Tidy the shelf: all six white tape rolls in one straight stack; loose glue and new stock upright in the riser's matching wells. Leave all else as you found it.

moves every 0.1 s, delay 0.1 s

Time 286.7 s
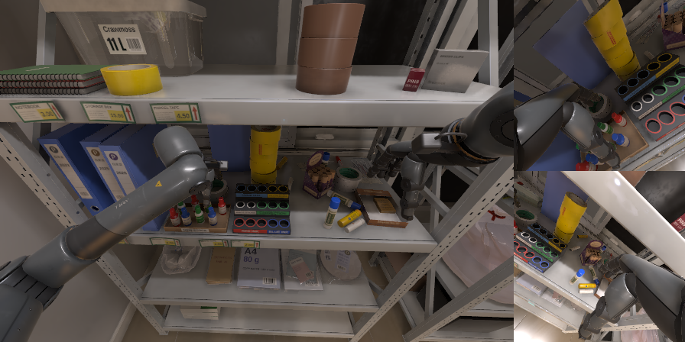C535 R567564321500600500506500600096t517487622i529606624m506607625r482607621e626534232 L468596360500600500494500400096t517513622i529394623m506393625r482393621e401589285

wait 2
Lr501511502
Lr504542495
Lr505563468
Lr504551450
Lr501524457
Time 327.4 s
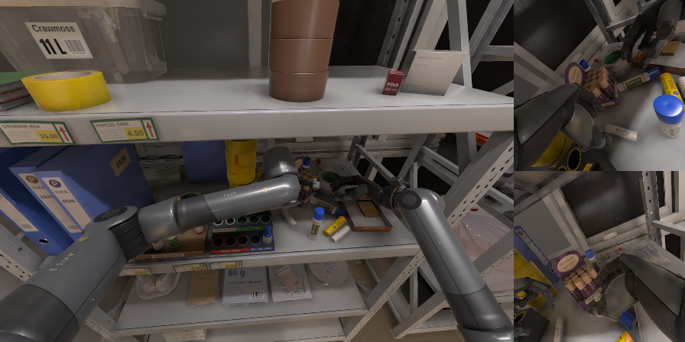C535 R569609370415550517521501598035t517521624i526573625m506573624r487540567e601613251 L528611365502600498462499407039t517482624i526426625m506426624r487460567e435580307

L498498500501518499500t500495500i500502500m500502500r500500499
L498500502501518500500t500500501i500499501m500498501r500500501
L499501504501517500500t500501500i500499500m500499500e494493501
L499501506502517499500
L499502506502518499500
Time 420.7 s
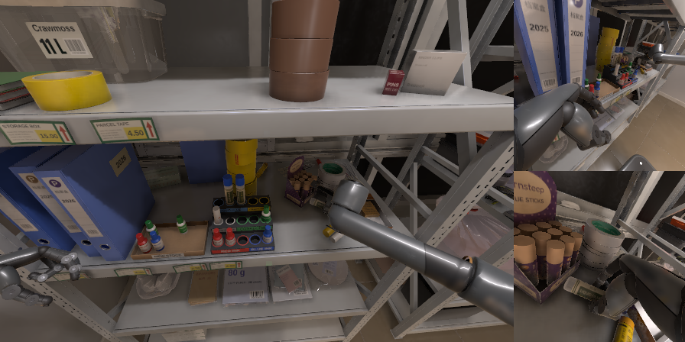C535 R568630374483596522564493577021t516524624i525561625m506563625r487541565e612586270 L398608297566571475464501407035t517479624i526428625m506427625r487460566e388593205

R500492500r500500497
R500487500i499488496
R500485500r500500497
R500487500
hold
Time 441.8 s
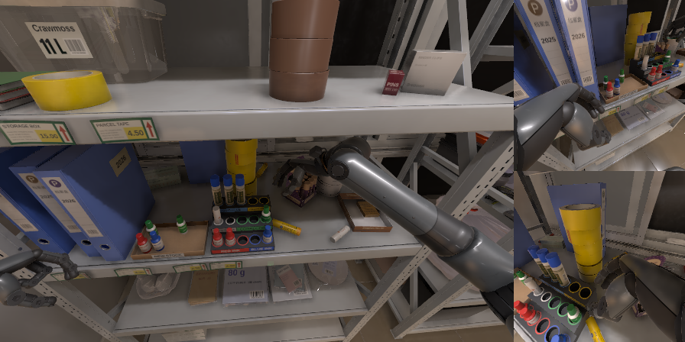C535 R522599363445581481477508597037t517520623i526574625m506574624r487541567e606584278 L398608296550587499498500400035t517479624i526428625m506427625r487460566e397590189

R511517492497512486500
R510516490496512487500
R509515489496512487500
R507515488496512487500
R503515486497512487500
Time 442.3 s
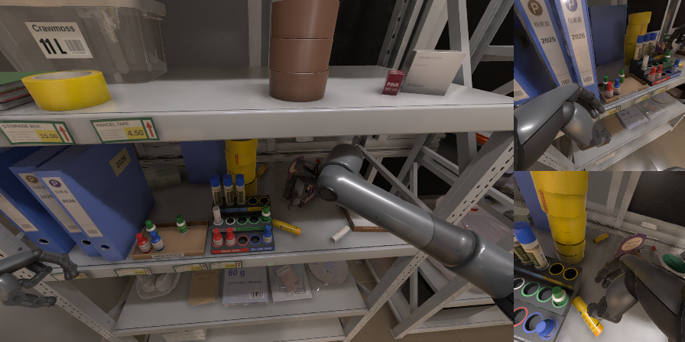C535 R528608358463592485503517598041t517518623i526576625m506576624r487541567e608582278 L398608296550587499498500400035t517479624i526428625m506427625r487460566e397590189

R500515485497512487500
R497515485497512486500
R494514486497512486500
R493513488497511486500e482498517
R493510491498510486500
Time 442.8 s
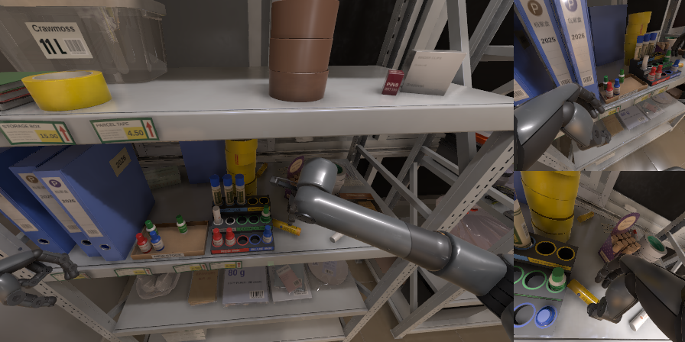C535 R529617351484598486531518593041t517518623i526576625m506576624r487541567e603583282 L398608296550587499498500400035t517479624i526428625m506427625r487460566e397590189

R495506494498509487500
R497503496498507491500
R498501498499504495500
hold
hold
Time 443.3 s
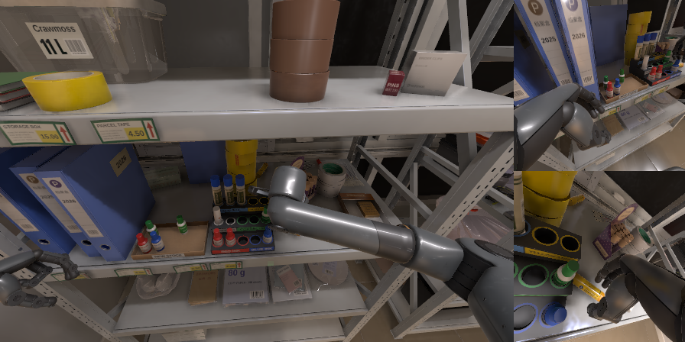C535 R527620347500599484547514587041t517518623i526576625m506576624r487541567e595582289 L399608296550587499498500400035t517479624i526428625m506427625r487460566e397591189

hold
hold
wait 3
R501501499
hold
hold
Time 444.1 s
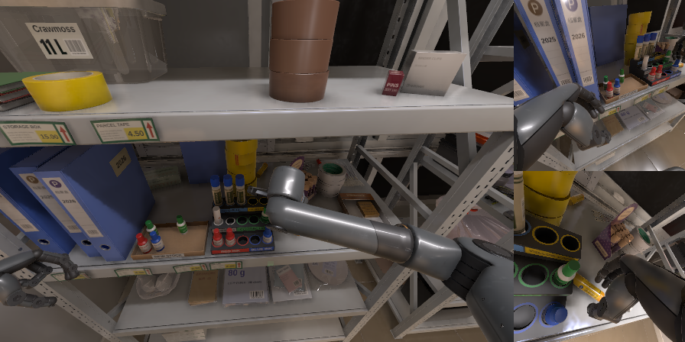C535 R527620347501599484547514587041t517518623i526576625m506576624r487541567e594582289 L398608296550587499498500400035t517479624i526428625m506427625r487460566e397591189

hold
R495503507500499500500
R490507515500498500500
R488512516500498500500
R490515513500498500500
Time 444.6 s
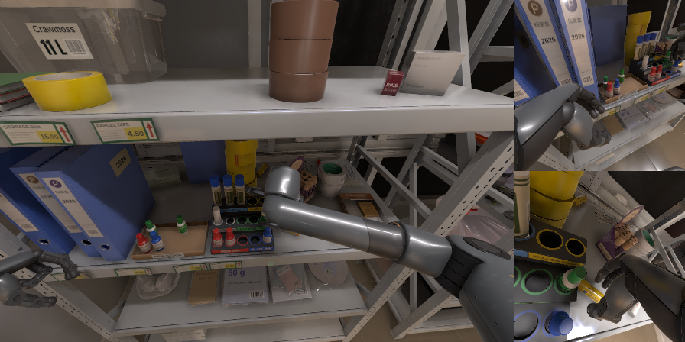C535 R524622351501599484546514588041t517518623i526576625m506576624r487541567e592582291 L398608296550587499498500400035t517479624i526428625m506427625r487460566e397591189

R494516508
R499513503
R500511500
R500508499
R500505500
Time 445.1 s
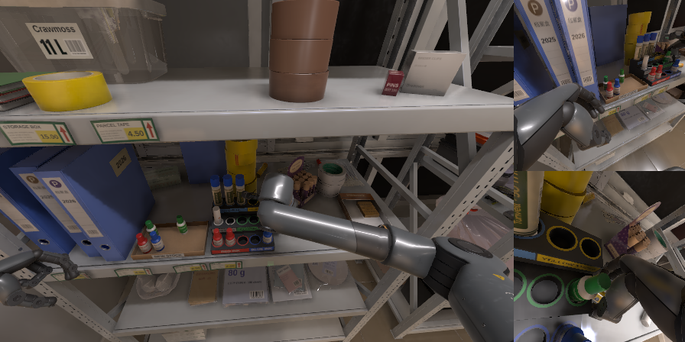C535 R522630354501599483544514588041t517518623i526576625m506576624r487541567e588585292 L398608296550587499498500400035t517479624i526428625m506427625r487460566e397591189

hold
hold
R500501499t500502500i500498500m500497500
R500500499t500504500i500499500m500498500r500500499
Rt501509499i500497500m500496499r500500497
Rt501514497i500494499m500494498
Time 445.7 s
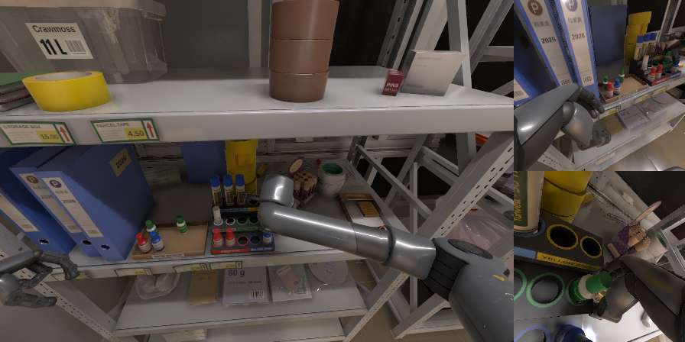C535 R523630354501599484545514588038t517520623i526574624m506574624r487541567e589585291 L398608296550587499498500400035t517479624i526428625m506427625r487460566e397591189

Rt501515497i499492499m500493498r500500497
Rt501511498i499493499m500494499r500500497
Ri500495500m500495500r500500497
R500498500t501508498i500494499m500495499r500500497
R500494500t501509498i499493499m500494499r500500497
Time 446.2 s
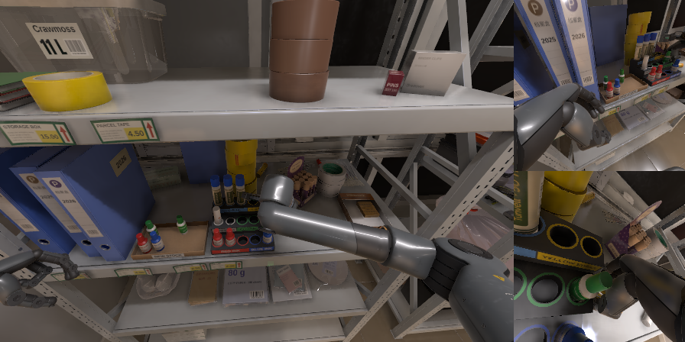C535 R523630354501599484544514588021t517531622i526569624m506568623r487541562e589585292 L398608296550587499498500400035t517479624i526428625m506427625r487460566e397591189

R500489500t501510498
R500486500m500494499r500501497
R500485500t501512497i499493499e501492504
R500490500m500493498
Rr500501499
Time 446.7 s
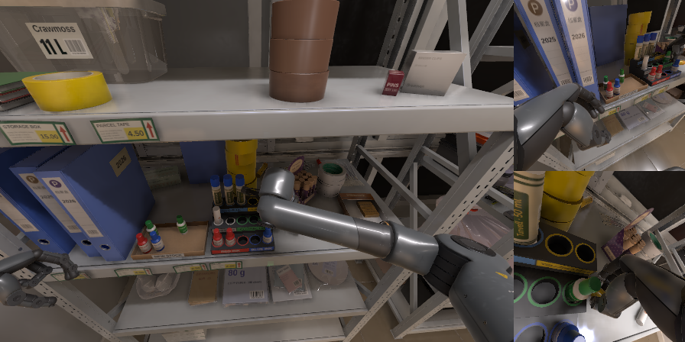C535 R522624354501599484544514588020t517531623i525568624m506567624r487542558e589583293 L398608296550587499498500400035t517479624i526428625m506427625r487460566e397591189

hold
Rt501513496i499492498r500501499
R501499501500500501500
R503493503502499504500
R505486506503499508500
R508483509505499512500
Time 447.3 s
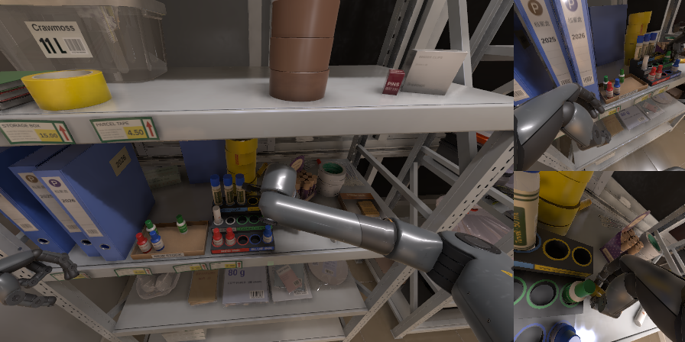C535 R523622354499599485543514589019t517531623i525567625m506567624r486543556e590582292 L398608296550587499498500400035t517479624i526428625m506427625r487460566e397590189

R510482512506499515500
R510482514507499516500
R508483514507499517500
R506484513507499517500
R503484511507499516500
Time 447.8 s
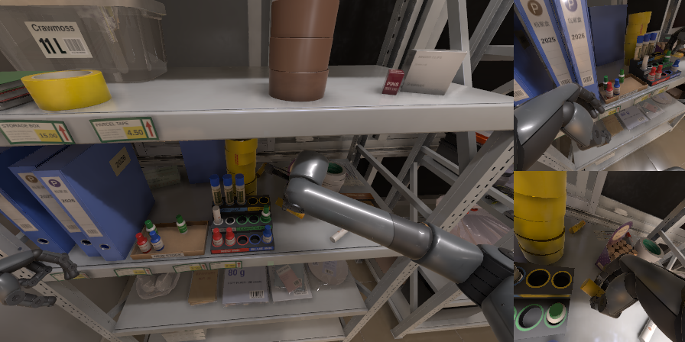C535 R526612361472596496538515591019t517531623i525567625m506567624r486543556e600583285 L398608296550587499498500400035t517479624i526428625m506427625r487460566e397590189

R500484510507499516500e511503487
R497484509507498516500
R494484507507498516500
R491485505506498517500
R488485504506498517500
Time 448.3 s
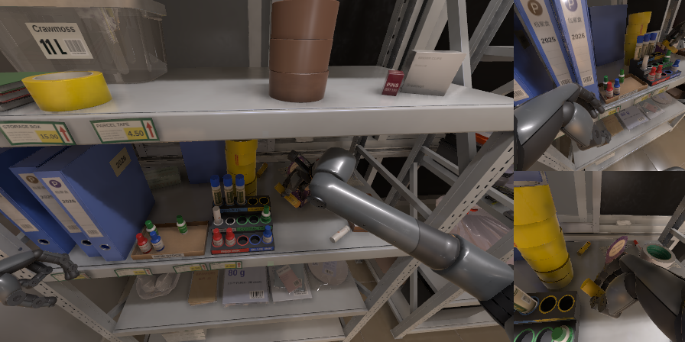C535 R525604367445583506531513594019t517531623i525567625m506567624r486543556e605586278 L398608296550587499498500400035t517479624i526428625m506427625r487460566e397591189

R486486503506498517500
R484487501506498516500
R484488499506498516500
R483489498506498517500
R484491497506498517500
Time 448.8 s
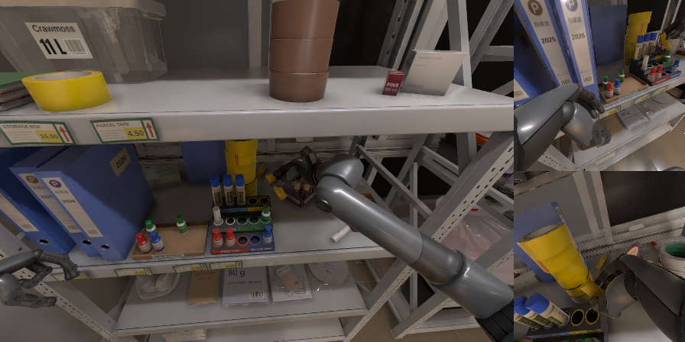C535 R516595369422562512523511597019t517531623i525567625m506567624r486543556e604594273 L398608296550587499498500400035t517479624i526428625m506427625r487460566e397591189

R484493496506498517500
R484494495506498517500
R485496494506498517500
R485498494506498517500
R486501494505498516500
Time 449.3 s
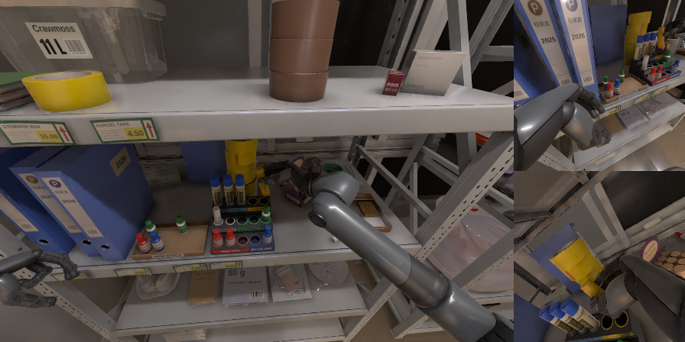C535 R507591366407533514517506598019t517531623i525567625m506567624r486543556e599605267 L398608296550587499498500400035t517479624i526428625m506427625r487460566e397591189

R488505495505498515500
R492511496504499511500
R496515497502500507500
R499511499501500504500
R500505500
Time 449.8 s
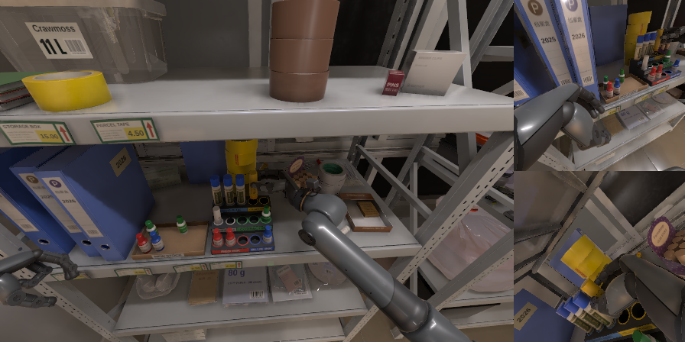C535 R502594364401510513514501599019t517531623i525567625m506567624r486543556e592614260 L398608296550587499498500400035t517479624i526428625m506427625r487460566e397591189

hold
hold
hold
R499502499500500498500
R498505499501500496500
R499507500
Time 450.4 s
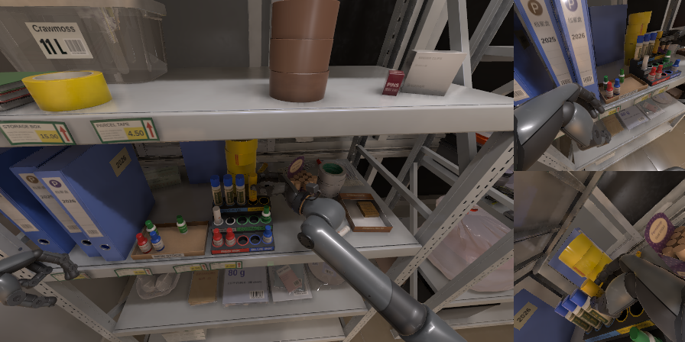C535 R502596364401509513513501599019t517531623i525567625m506567624r486543556e592615260 L398608296550587499498500400035t517479624i526428625m506427625r487460566e397591189

R500508500
R500507500
R500505499
hold
R500500500500500499500
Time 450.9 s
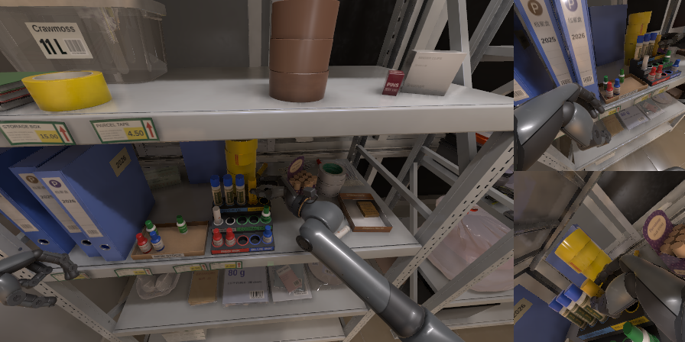C535 R501599364402511513513500599019t517531623i525567625m506567624r486543556e592615259 L398608296550587499498500400035t517479624i526428625m506427625r487460566e397591189

hold
hold
R500503500
R500506499
R500507499
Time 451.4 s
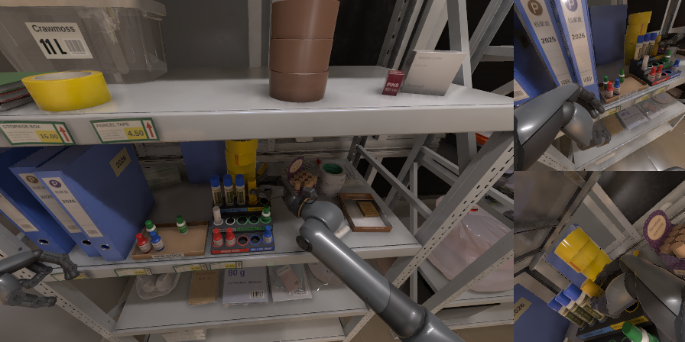C535 R501600364402512513513500599019t517531623i525567625m506567624r486543556e592615259 L398608296550587499498500400035t517479624i526428625m506427625r487460566e397591189

R500506500
hold
hold
hold
Rt501507498i500496499m500496499 L509500503499503496500
